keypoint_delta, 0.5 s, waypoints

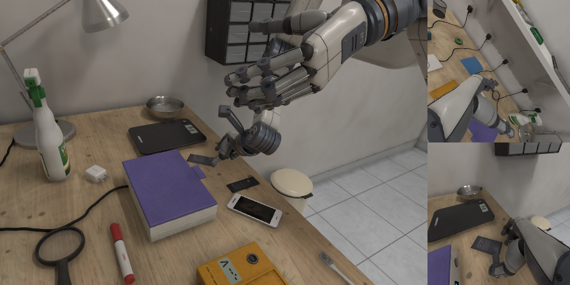R 27 440 640, -59 79 14, 24 1 97, 30, tips 16 16 107, 16 78 108, 6 44 74, -10 40 66, -21 39 60. L 48 79 354, -88 27 40, 27 -42 87, 96, tips 15 12 123, 21 -106 124, 4 -106 125, -13 -107 122, -28 -104 102. Camera 1365, 4 52 85, 100 -7 0

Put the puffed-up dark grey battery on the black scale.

R457511519526518494527519493t500500500i500500500m500500500r500500500l500500500 L500500500
